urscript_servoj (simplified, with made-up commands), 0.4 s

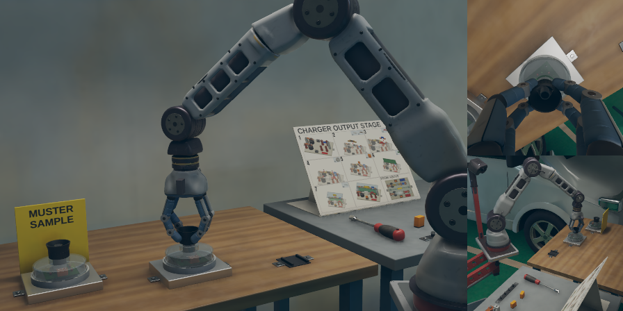R joints 19 31 100 0 50 168, 823 -182 92, 0 0 -100, -99 11 0, 21, tips 19 -18 146, 18 19 146, -18 18 146, -18 -18 146. Torso joints 383. Base. Camera 619 946 455, 9 -98 -16, -100 -8 -2
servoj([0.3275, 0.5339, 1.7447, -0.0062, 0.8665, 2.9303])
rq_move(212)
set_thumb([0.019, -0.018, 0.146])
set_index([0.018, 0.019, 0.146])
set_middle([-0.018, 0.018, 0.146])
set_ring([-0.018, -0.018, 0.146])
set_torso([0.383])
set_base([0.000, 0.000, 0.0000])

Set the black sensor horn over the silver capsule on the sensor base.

servoj([0.3295, 0.5327, 1.7467, -0.0058, 0.8645, 2.6711])
rq_move(203)
set_thumb([0.019, -0.022, 0.146])
set_index([0.018, 0.021, 0.146])
set_middle([-0.018, 0.022, 0.146])
set_ring([-0.018, -0.021, 0.146])
set_base([0.000, 0.000, 0.0001])
